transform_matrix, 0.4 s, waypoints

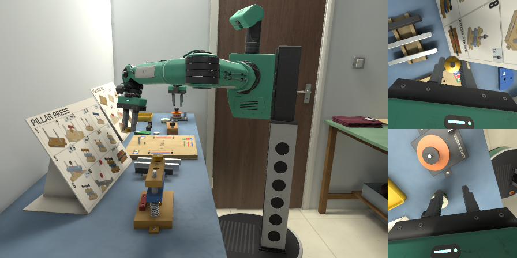R 526 -337 119, -1 0 -100, -100 4 1, 40. L 495 469 151, 6 19 -98, 96 -30 0, 31. Base. Camera 6 1505 431, 21 -95 -24, -98 -22 2
right matrix: -0.040 -0.999 -0.014 0.526 -0.999 0.039 0.004 -0.337 -0.004 0.014 -1.000 0.119; gripper: 0.040
left matrix: 0.289 0.955 0.061 0.495 0.936 -0.296 0.192 0.469 0.202 0.002 -0.979 0.151; gripper: 0.031
base: 0.000 0.000 0.000

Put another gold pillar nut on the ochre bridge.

left matrix: -0.157 0.987 -0.036 0.413 0.966 0.161 0.202 0.552 0.205 -0.003 -0.979 0.161; gripper: 0.000
